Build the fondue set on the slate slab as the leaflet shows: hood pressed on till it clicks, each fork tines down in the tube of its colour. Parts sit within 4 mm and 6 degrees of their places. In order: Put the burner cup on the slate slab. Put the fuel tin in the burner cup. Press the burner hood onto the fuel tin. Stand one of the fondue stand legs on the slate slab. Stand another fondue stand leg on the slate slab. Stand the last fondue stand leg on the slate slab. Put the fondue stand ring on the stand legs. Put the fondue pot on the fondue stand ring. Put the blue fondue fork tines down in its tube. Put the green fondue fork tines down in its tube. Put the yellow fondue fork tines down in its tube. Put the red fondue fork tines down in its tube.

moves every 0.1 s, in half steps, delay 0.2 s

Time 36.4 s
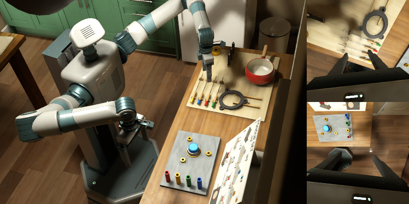C547 R441811470500600500451500413128e356746462 L525862627500600499516499401081e502794713

L537524648
L537524648
L537526646
L535528646
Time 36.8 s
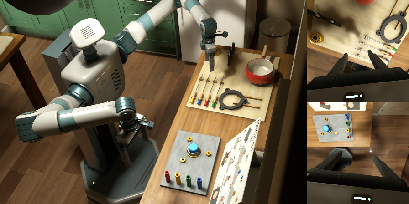C547 R441811470500600500451500413128e356746462 L531865650500600499516499401081e490803728

L535532646
L535536646
L535538644
L531542634
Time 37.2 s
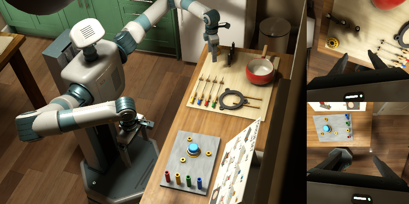C547 R441811470500600500451500413128e356746462 L536870673500600499515499401081e479811738

L529542618
L521544590
L515540562
L506528536
